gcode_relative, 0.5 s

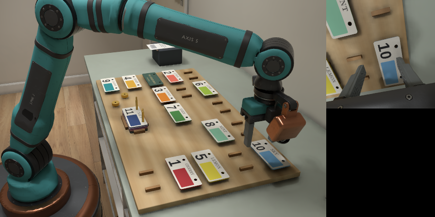R 839 -174 68, -1 1 -100, 92 40 0, 62. Camera 665 -916 565, -9 87 -49, 99 11 0

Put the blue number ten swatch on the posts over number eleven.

G91 G1 X10.6 Y-2.6 Z-1.7
